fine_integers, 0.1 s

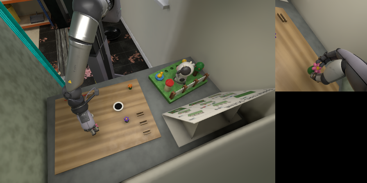R 161 -668 109, 0 0 -100, 59 -81 0, 24, tips 13 19 105, 20 56 106, 5 56 105, -8 36 47. Base. Camera 387 -808 702, -9 53 -84, 98 19 1
16136,-66750,10905,29831,9750,-1,2406,1290,1912,10456,2037,5601,10599,501,5555,10501,-836,3571,4739,0,0,0

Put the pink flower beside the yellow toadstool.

18745,-60529,12358,29422,11277,60,957,1349,3216,10156,1908,4745,10386,483,5021,10334,-832,3493,4802,8,8,1
